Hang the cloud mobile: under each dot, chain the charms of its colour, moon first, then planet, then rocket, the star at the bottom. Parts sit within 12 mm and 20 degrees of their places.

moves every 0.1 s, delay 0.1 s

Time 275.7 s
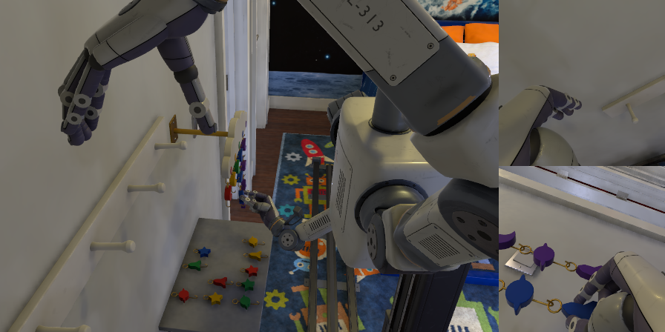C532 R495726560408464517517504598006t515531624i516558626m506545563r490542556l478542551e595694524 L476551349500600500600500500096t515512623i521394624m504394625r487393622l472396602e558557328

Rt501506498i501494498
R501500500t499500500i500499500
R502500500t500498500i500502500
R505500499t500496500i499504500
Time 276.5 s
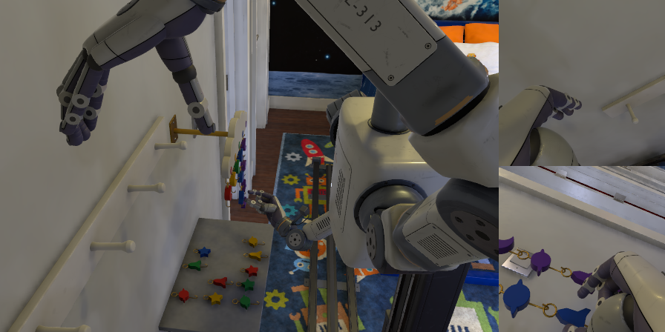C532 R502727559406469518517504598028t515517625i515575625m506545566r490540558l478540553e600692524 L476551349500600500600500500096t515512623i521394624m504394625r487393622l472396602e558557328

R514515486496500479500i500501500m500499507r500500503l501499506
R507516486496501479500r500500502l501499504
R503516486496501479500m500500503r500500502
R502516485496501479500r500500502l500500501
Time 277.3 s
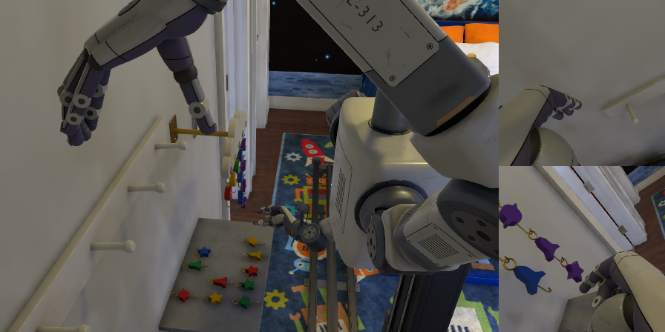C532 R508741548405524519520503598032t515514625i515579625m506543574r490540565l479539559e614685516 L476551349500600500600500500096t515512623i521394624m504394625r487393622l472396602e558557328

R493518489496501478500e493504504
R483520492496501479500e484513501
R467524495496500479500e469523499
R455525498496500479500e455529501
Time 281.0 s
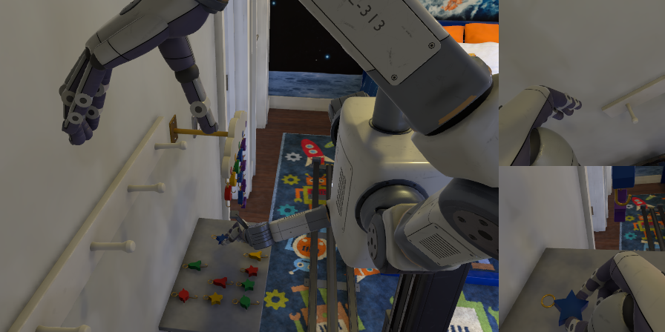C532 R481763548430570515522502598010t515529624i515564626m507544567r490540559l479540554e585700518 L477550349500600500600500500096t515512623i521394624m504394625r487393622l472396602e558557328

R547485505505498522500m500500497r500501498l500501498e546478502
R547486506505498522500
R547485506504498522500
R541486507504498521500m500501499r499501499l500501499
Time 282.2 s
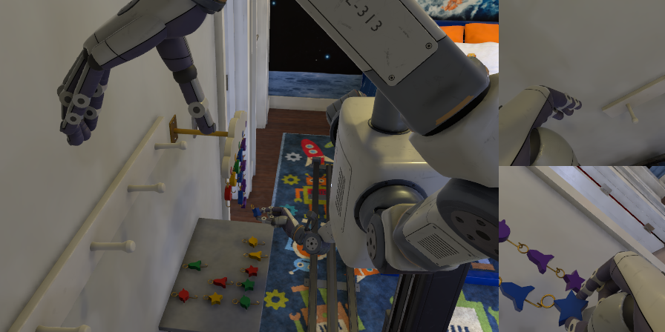C532 R509744557401498513513500599010t515529624i515564626m507545563r490543556l478542551e606688526 L476551349500600500600500500096t515512623i521394624m504394625r487393622l472396602e558557328

hold
hold
R490499502500501501500
R482499504
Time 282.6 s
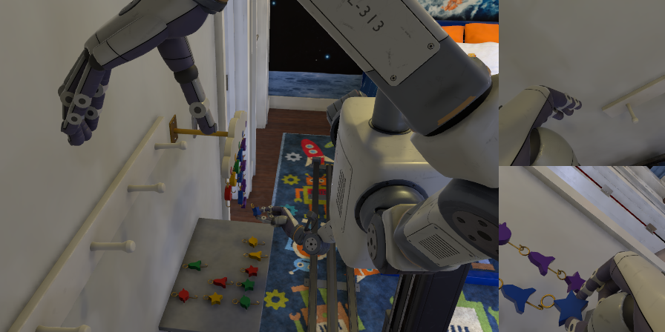C532 R509744557401497513513500599010t515529624i515564626m507545563r490543556l478542551e605688526 L476551349500600500600500500096t515512623i521394624m504394625r487393622l472396602e558557328

R478499504500501501500
R483500503e488506502
R488500502e491504503
R492502501500500501500
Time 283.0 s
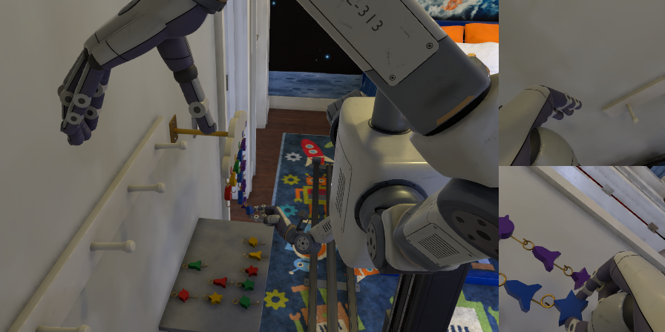C532 R502744558401495514514500599010t515529624i515564626m507545563r490543556l478542551e601691526 L476551349500600500600500500096t515512623i521394624m504394625r487393622l472396602e558557328

R494506501501500506500
R493510501502501512500
R492512501502501516500
R491511501502500517500
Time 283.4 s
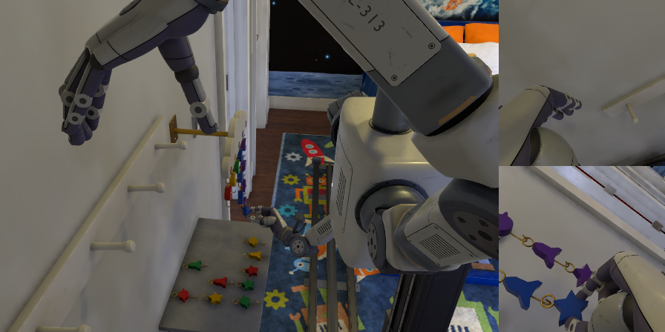C532 R499745559402488515515500599010t515529624i515564626m507545563r490543556l478542551e595694526 L477550349500600500600500500096t515512623i521394624m504394625r487393622l472396602e558557328

R492509501502500517500
R492507501503500517500
R495504500502500511500
R498501500501500505500
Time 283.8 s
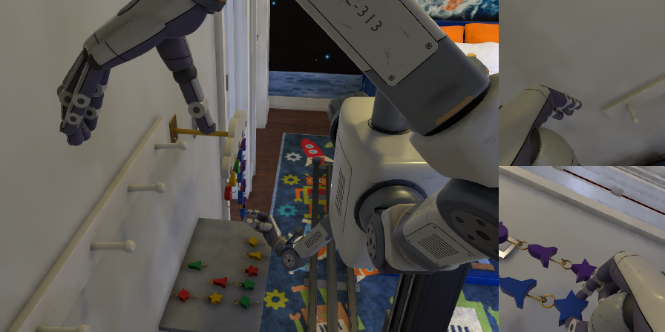C532 R496748559407466514515501599010t515529624i515564626m507545563r490543556l478542551e579700522 L476551349500600500600500500096t515512623i521394624m504394625r487393622l472396602e558557328

hold
hold
R500500500
Rt501506499i501494498
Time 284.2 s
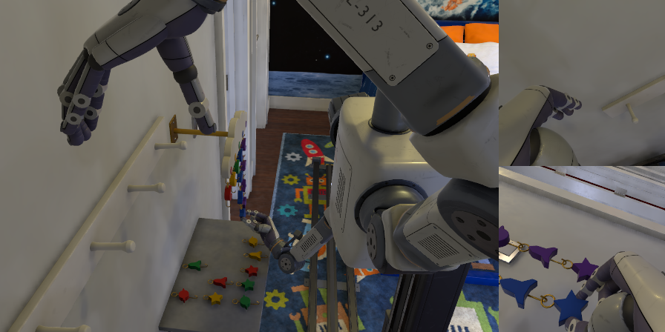C532 R496748559409461514515501599010t515529624i515564626m507545563r490543556l478542551e575701521 L476551349500600500600500500096t515512623i521394624m504394625r487393622l472396602e558557328

R500500500t499500500i500499500
R502500500t500498500i500502500
R503500500t500496500i500504500
R510501499500500498500t500490500i500511500m500500502r500499502l500499501
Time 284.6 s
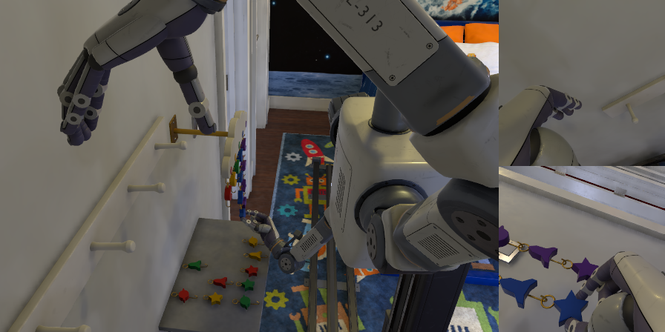C532 R496748559409462514515501599013t515527625i515565626m507545563r490543556l478542551e576701521 L476551349500600500600500500096t515512623i521394624m504394625r487393622l472396602e558557328

R521502497499500495500t500482500i500519500m500500506r500496504l501498505
R528505496497501490500t500486500i500515500r500499505l500499504
R526507495496502484500i500508499m500500506r500499503l501498504
R517507496495502481500t500498500m500500505r500501504l500499504
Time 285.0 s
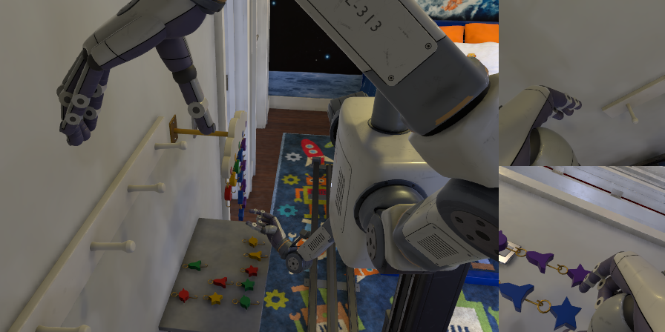C532 R503749558407468515516501599036t515512625i515582626m507544568r490541559l478540554e584699521 L476551349500600500600500500096t515512623i521394624m504394625r487393622l472396602e558557328

R509508498494503479500m500499505r500500504l501499504
R504508499493503479500e527488501
R502508499493504479500r500500502e523489499
R502508499494504479500r500500502l500500501
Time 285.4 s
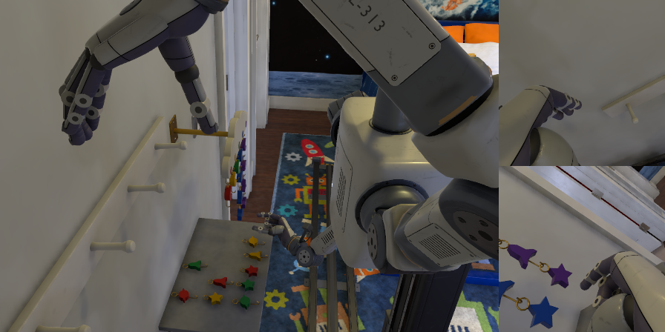C532 R507753558402495520520504598038t515510625i515583625m507544574r490541564l479539558e597694521 L476551349500600500600500500096t515512623i521394624m504394625r487393622l472396602e558557328

R501508499494504480500r500499501
R501508498494503479500r500499501
R501508498494503479500
R501508499494503479500
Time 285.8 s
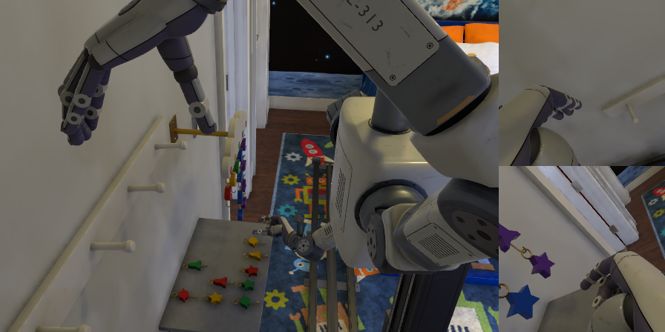C532 R508758557406523524526506596038t515510625i515583625m507543574r490540565l479539559e604691519 L476551349500600500600500500096t515512623i521394624m504394625r487393622l472396602e558557328

R500508500494504479500e504500493
R500508500494504479500e500500501
R500509500494504479500e496502504
R500510500493504479500e493504503
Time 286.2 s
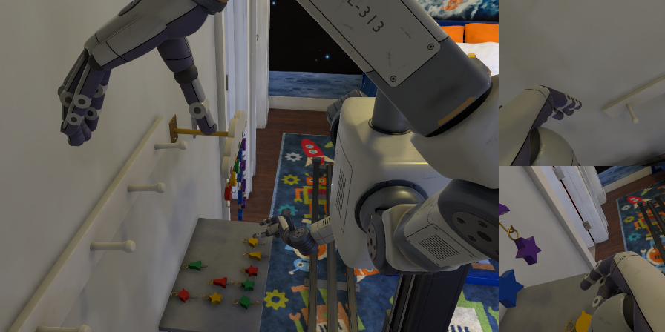C532 R509762557417550526532505594038t515510625i515583625m507543574r490540566l479539559e606691516 L476551348500600500600500500096t515512623i521394624m504394625r487393622l472396602e558557328

R500510500493504479500e490505504
R499509499493503478500
R499509499494503478500
R499508500494503480500
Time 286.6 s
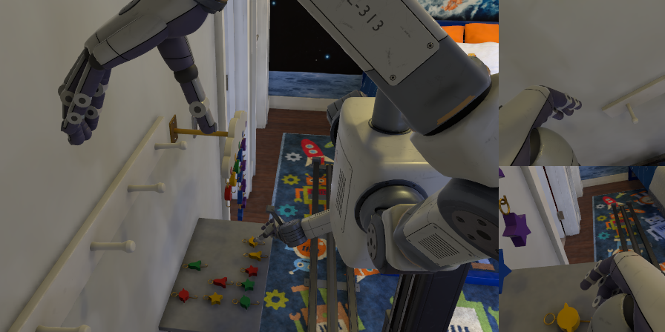C532 R509766557436573524538503592038t515510625i515583625m507543574r490540566l479539559e603693517 L476551349500600500600500500096t515512623i521394624m504394625r487393622l472396602e558557328

R500508500495503485500
R500505500497502490500
hold
hold
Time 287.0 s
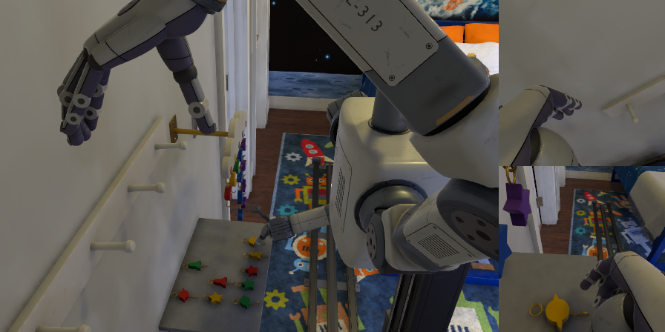C532 R510770557453586521542501591038t515510625i515583625m507543574r490540566l479539559e597695519 L476551349500600500600500500096t515512623i521394624m504394625r487393622l472396602e558557328

hold
R492505505t500504500i500494501
R484510508
R481515509i500495500
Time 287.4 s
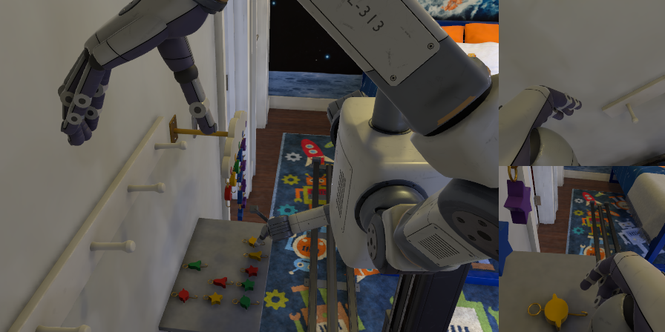C532 R509770557455587521542500591037t515511625i515582625m507543574r490540566l479539559e596696519 L476551349500600500600500500096t515512623i521394624m504394625r487393622l472396602e558557328

R487516506t500504500i500495500
R493513504i500494500
R497507502t500504500
R500503500t500504500i499494500
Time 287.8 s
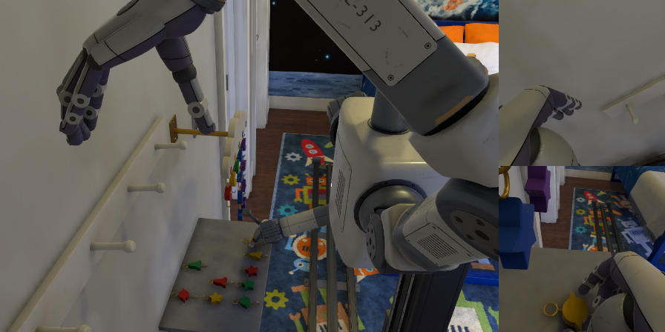C532 R504776560455587521542500591028t515516625i515575626m507543574r490540566l479539559e589698519 L476551349500600500600500500096t515512623i521394624m504394625r487393622l472396602e558557328

Rt500505500i499493500
Rt500505500i500493500
Rt500505500i501493500
Rt500505500i501492500
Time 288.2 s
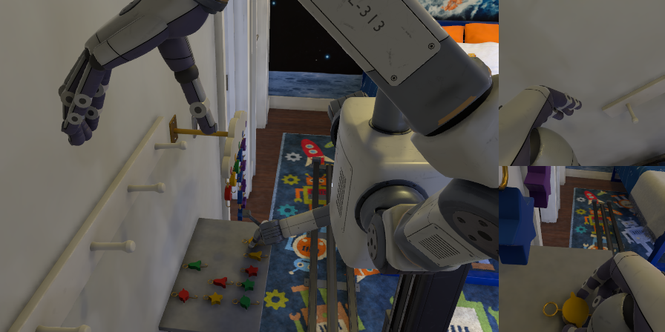C532 R504777560454586521542500591020t515521625i515567626m507543574r490540566l479539559e588699519 L476551349500600500600500500096t515512623i521394624m504394625r487393622l472396602e558557328

Rt500505499i500494498
Rt501509498i501490497m500500498r500500498l500500498
R501495499t501514497i502488496m500500497r500500497l501500497
R504485498500500501500
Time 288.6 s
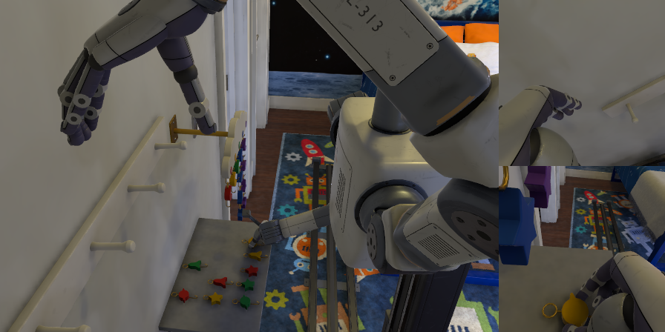C532 R504777560455587521542500591018t515521625i515565626m507544574r490540565l479539559e588699519 L476551349500600500600500500096t515512623i521394624m504394625r487393622l472396602e558557328

R508476495501499505500t501513497m500500497r500500497l501501497
R513472491502499512500m500500497r500500497
R514471486503499519500m500500497l500500498
R512471483504499522500m500500497r500500497l500500498
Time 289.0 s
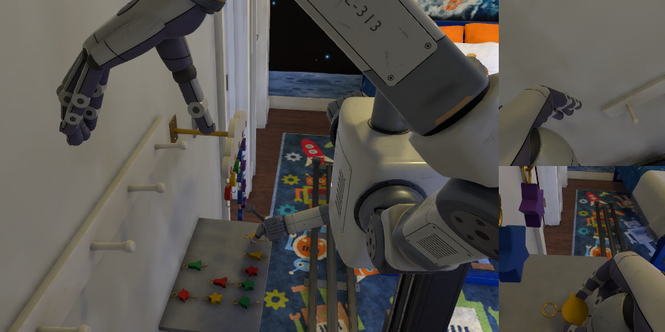C532 R506769558449583522542502591017t515522624i515565626m507544570r490540561l479540555e595696519 L476551349500600500600500500096t515512623i521394624m504394625r487393622l472396602e558557328

R507466481504499522500e531484496
R502460477504499521500m500500497r500501497l500501498e526483502
R497453474504499521500e523484502
R495451471504499521500m500500497l500501498e518486503
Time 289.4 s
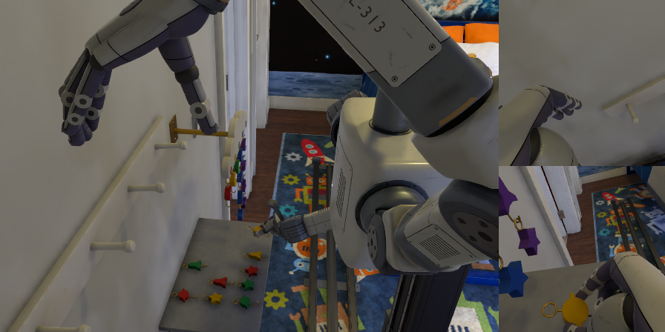C532 R509755551428564524539509592017t515522624i515565626m507544567r490540559l479540553e608690516 L476551348500600500600500500096t515512623i521394624m504394625r487393622l472396602e558557328

R495449470504499522500m500501498r499501499e516488500
R496448470504499522500e515489495
R496449471503499521500e512492494
R495449471504499521500m500501499r500501499l500501499e506494502
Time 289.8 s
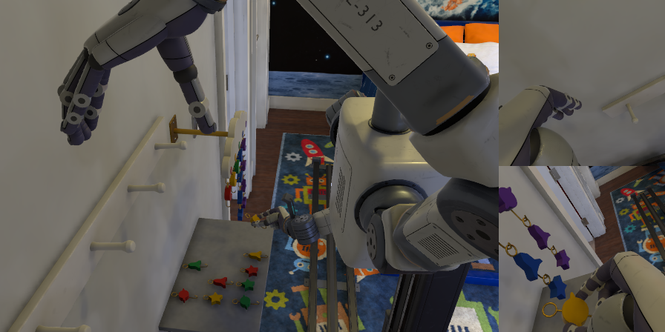C532 R506735540412541526534515593018t515522624i515565626m507544564r490542557l478541551e615685516 L476551349500600500600500500096t515512623i521394624m504394625r487393622l472396602e558557328

R494449471504499522500e503497503
R494449471504499522500e502499497
R495455474503499520500
R496463478503499516500
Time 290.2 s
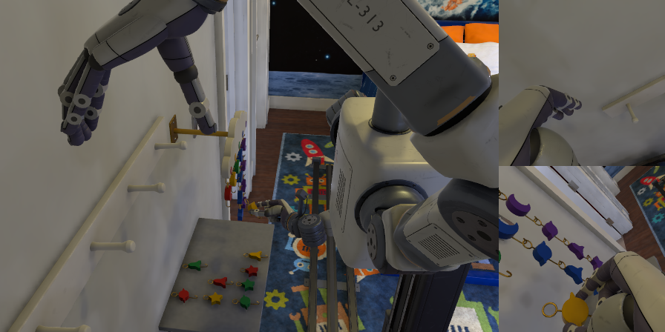C532 R504714529404514526528520594018t515522624i515565626m507545563r490542556l478542551e617683515 L476551349500600500600500500096t515512623i521394624m504394625r487393622l472396602e558557328

R497476486502499510500
R498489494502499505500
R499497499
hold
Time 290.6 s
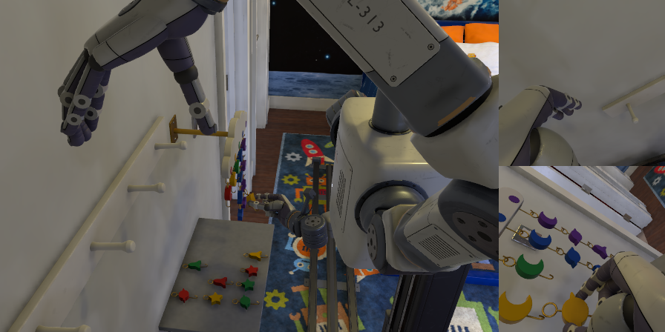C532 R503703522403498525524522595018t515522624i515565626m507545563r490542556l478542550e617684513 L476551348500600500600500500096t515512623i521394624m504394625r487393622l472396602e558557328

hold
R492501502500500499500
R484500504500499498500
R480500505
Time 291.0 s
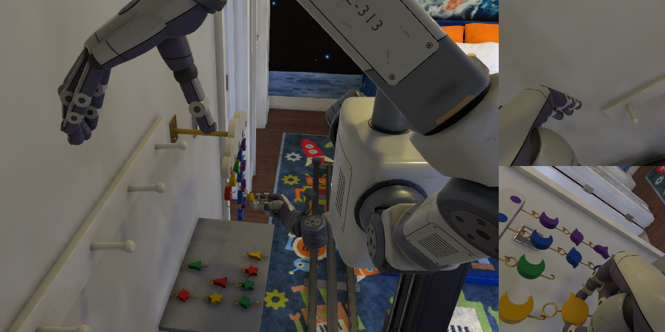C532 R503703523403498525524521595018t515522624i515565626m507545563r490542556l478542550e616684513 L476551349500600500600500500096t515512623i521394624m504394625r487393622l472396602e558557328

R483500504
R488501503t502512498r500501500
R492502502500500501500
R494506501501500506500
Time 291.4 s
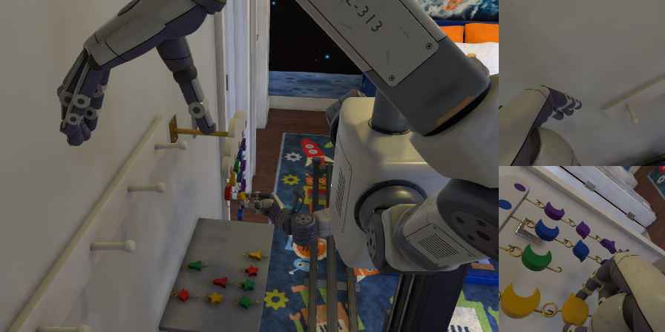C532 R496703524403499524523521595018t515522624i515565626m507545563r490542556l478542550e612688513 L476551349500600500600500500096t515512623i521394624m504394625r487393622l472396602e558557328

R494509500502500512500
R494511500502500516500
R493510501502500517500
R493509502502500517500
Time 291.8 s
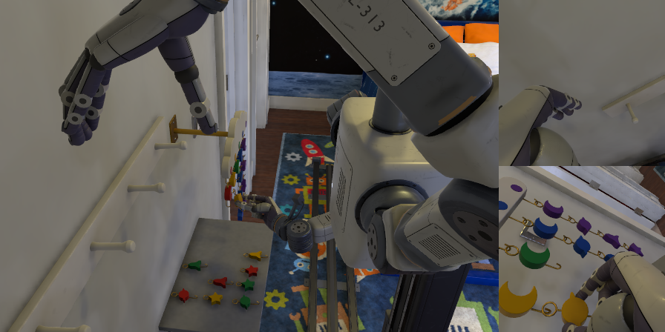C532 R494705525404486524521522595018t516522625i515565626m507545563r490543556l478542550e608691513 L476551349500600500600500500096t515512623i521394624m504394625r487393622l472396602e558557328

R493507501502500517500
R496504500502499511500
R498502500
hold
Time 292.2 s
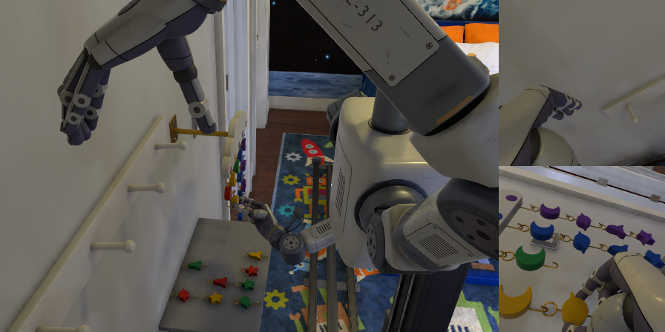C532 R491707525409466523515523596018t516522625i515565626m507545563r490543556l478542550e601694514 L476551349500600500600500500096t515512623i521394624m504394625r487393622l472396602e558557328

R500500500
hold
hold
Rt500509499i501492498
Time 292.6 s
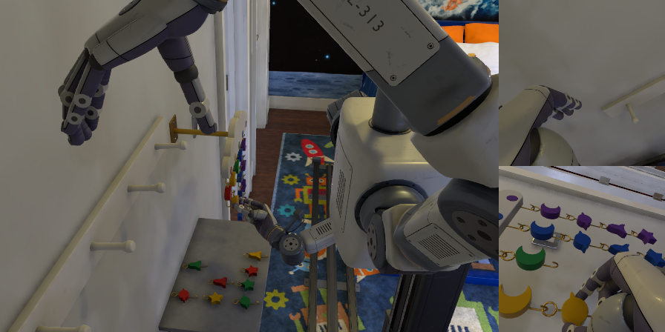C532 R491707525409466522515523596018t516522625i515565626m507545563r490543556l478542550e601694514 L476551349500600500600500500096t515512623i521394624m504394625r487393622l472396602e558557328

R501500500t500503500i500498500
R503500500t500499500i500501500
R505501499500501500500t500497500i500503500
R512505496499501498500t500495499i500506499m500500501
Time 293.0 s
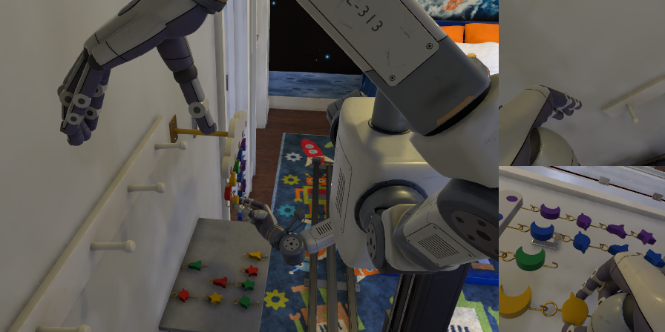C532 R492707525409466522515523596020t516521625i515566626m507545563r490543556l478542550e601694514 L476551349500600500600500500096t515512623i521394624m504394625r487393622l472396602e558557328

R519512492499500495500t500484499i500520499m500499505r500500503l500499501e513493499
R520520487498500488500t500489500i500516500m499499506r500499504l501498505e514492501
R514526483498500483500t499495500i500510500m499500506r500496505l501497505e507495504
R508529481498500480500m500500506r500498506l501499506e504498499
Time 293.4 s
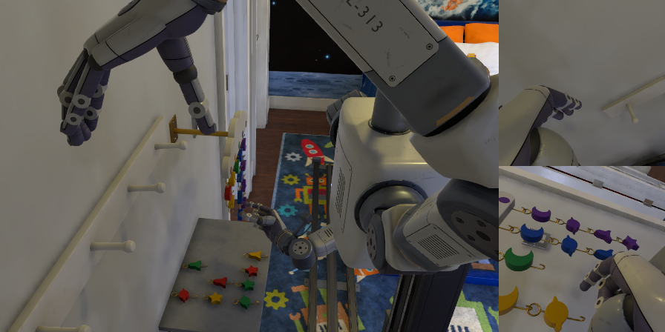C532 R498713521406476524518523596041t516508624i515583626m506544568r490542559l478540553e605692514 L476551349500600500600500500096t515512623i521394624m504394625r487393622l472396602e558557328

R504529481498499479500m500499505r500500504e500500499
R503530481497499478500m500499504r500501503l500500503e497502499
R502529481497500478500t500501500r500500502e496503497
R502529481497500478500l500500502e492505498
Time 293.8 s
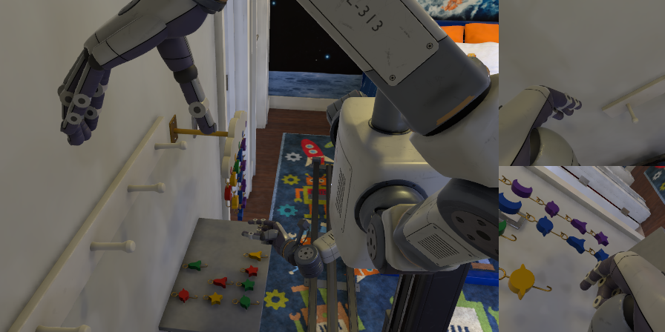C532 R500726514403503523523520595038t515510624i515583626m506544574r490541564l479539558e606692514 L476551349500600500600500500096t515512623i521394624m504394625r487393622l472396602e558557328

R502529480497500478500e490506497
R502530481497499478500r500500501e486508502
R502530481497500478500e485509499
R501530481497500478500e481510500
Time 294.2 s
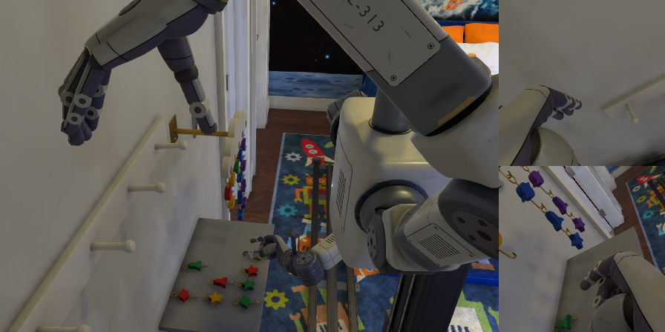C532 R501738507408532522528516595038t515511624i515583626m506544574r490541566l478539560e602694513 L476551349500600500600500500096t515512623i521394624m504394625r487393622l472396602e558557328

R501529481497500479500e480510497
R501529481497499479500e477510499
R501529481497499478500e478510494
R501529482497500478500e480510487
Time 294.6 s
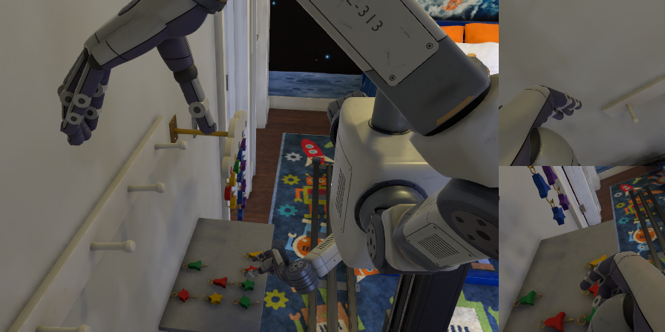C532 R502751499421557521532510594038t515511624i515583626m506544574r490541566l478539560e594698512 L476551349500600500600500500096t515512623i521394624m504394625r487393622l472396602e558557328

R501530482497500478500
R500530482497500479500
R500529482498499479500
R500525484498500482500
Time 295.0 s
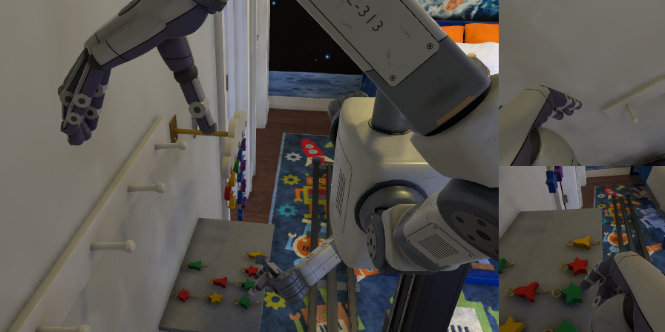C532 R503761493437576519534505594038t515511624i515583626m506544574r490541566l478539560e587701506 L476551349500600500600500500096t515512623i521394624m504394625r487393622l472396602e558557328

R500518488498500487500
R500510494499500493500
R500504498
hold
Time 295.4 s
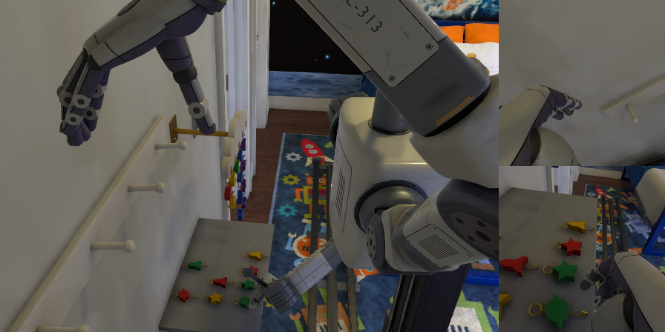C532 R504770488453586517534500594038t515511624i515583626m506544574r490541566l478539560e582703499 L476551348500600500600500500096t515512623i521394624m504394625r487393622l472396602e558557328

hold
hold
R491504503t500505500i500496500
R484510506
R482515507i500496500
